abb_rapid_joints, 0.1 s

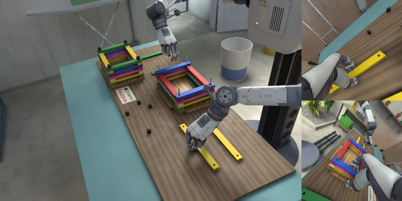R joints 70 71 -71 109 114 -67 -54, 457 -253 143, 0 3 -100, 9 100 3, 36, tips 15 21 124, 24 73 125, 6 72 125, -10 40 66, -21 39 59. L joints 78 44 -98 96 45 -53 64, 619 184 29, 0 0 -100, -100 10 0, 22, tips 15 -27 124, 24 -65 125, 6 -64 126, -10 -41 66, -21 -40 60. Torso joints 667. Base. Camera 999 694 756, -31 -72 -63, -88 46 -10
T_ROB_R: MoveAbsJ [69.7,70.7,-71.4,108.6,114.2,-66.6,-54.2], vmax, fine, tool0;
T_ROB_R: g_MoveTo 36.3;
T_ROB_R: Set_thumb [15.0,21.2,123.9];
T_ROB_R: Set_index [24.2,72.8,125.2];
T_ROB_R: Set_middle [6.1,72.3,125.1];
T_ROB_R: Set_ring [-10.0,40.4,66.1];
T_ROB_R: Set_little [-21.0,39.4,59.4];
T_ROB_L: MoveAbsJ [77.8,44.4,-97.8,96.4,45.3,-53.4,63.8], vmax, fine, tool0;
T_ROB_L: g_MoveTo 22.3;
T_ROB_L: Set_thumb [15.0,-27.1,124.4];
T_ROB_L: Set_index [23.7,-64.7,125.2];
T_ROB_L: Set_middle [6.0,-63.9,125.7];
T_ROB_L: Set_ring [-9.6,-40.7,66.2];
T_ROB_L: Set_little [-20.9,-39.6,59.7];
Set_torso [667.4];
Set_base [0.0,0.0,0.0];

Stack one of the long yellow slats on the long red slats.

T_ROB_R: MoveAbsJ [67.5,76.5,-71.3,104.8,118.4,-69.1,-64.2], vmax, fine, tool0;
T_ROB_R: g_MoveTo 36.6;
T_ROB_R: Set_thumb [15.1,21.1,123.9];
T_ROB_R: Set_middle [6.0,72.7,125.1];
T_ROB_R: Set_little [-21.6,39.4,59.6];
T_ROB_L: MoveAbsJ [80.8,44.4,-96.3,99.1,48.2,-57.5,63.3], vmax, fine, tool0;
T_ROB_L: g_MoveTo 4.4;
T_ROB_L: Set_thumb [16.4,-44.8,118.8];
T_ROB_L: Set_index [22.7,-56.6,122.7];
T_ROB_L: Set_middle [6.0,-55.4,121.6];
T_ROB_L: Set_ring [-9.6,-40.7,63.7];
T_ROB_L: Set_little [-20.9,-39.6,57.8];
Set_base [0.0,0.2,0.0];
